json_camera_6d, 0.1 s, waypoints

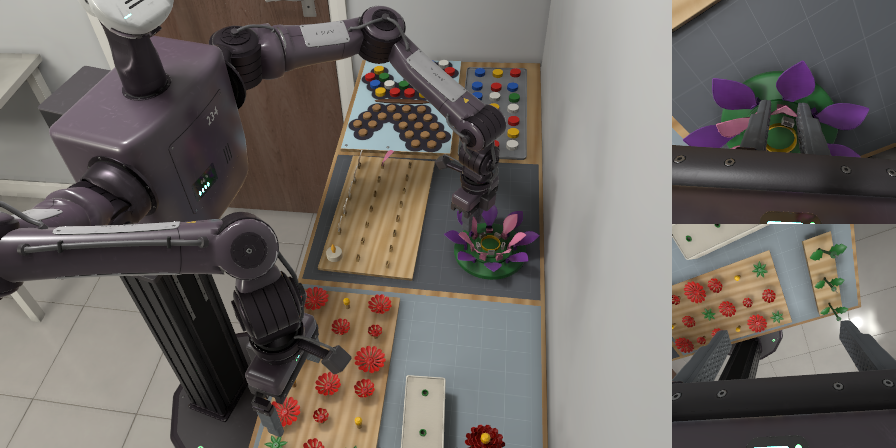R -58 233 907, 11 67 73, -40 70 -59, 110. L 314 -6 1494, 9 65 75, 70 -58 42, 26. Base. Camera 1191, -11 -67 -73
{"right": {"position": [-0.058, 0.233, 0.907], "rotation": [0.909, 0.231, -0.347, -0.402, 0.703, -0.587], "gripper": 0.110}, "left": {"position": [0.314, -0.006, 1.494], "rotation": [-0.708, -0.490, 0.508, 0.701, -0.576, 0.421], "gripper": 0.026}, "base": [0.000, 0.000, 0.000]}

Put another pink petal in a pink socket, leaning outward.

{"right": {"position": [-0.058, 0.233, 0.907], "rotation": [0.909, 0.230, -0.347, -0.402, 0.703, -0.587], "gripper": 0.110}, "left": {"position": [0.314, -0.006, 1.494], "rotation": [-0.708, -0.490, 0.508, 0.700, -0.577, 0.421], "gripper": 0.036}, "base": [0.000, 0.000, 0.000]}
